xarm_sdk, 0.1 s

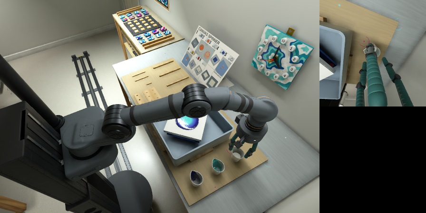R 666 -257 940, 0 0 -100, 87 -49 0, 66. Base. Camera 233 -469 1737, 20 60 -77, 90 -42 -9
arm.set_servo_cartesian([665.8, -256.7, 940.4, -179.9, 0.1, 60.8])
arm.set_gripper_position(441)
base.move(0.0, 0.0, 0.0)

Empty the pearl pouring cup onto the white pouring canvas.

arm.set_servo_cartesian([666.1, -256.9, 940.5, -179.9, 0.0, 60.9])
base.move(0.0, 0.1, 0.0)
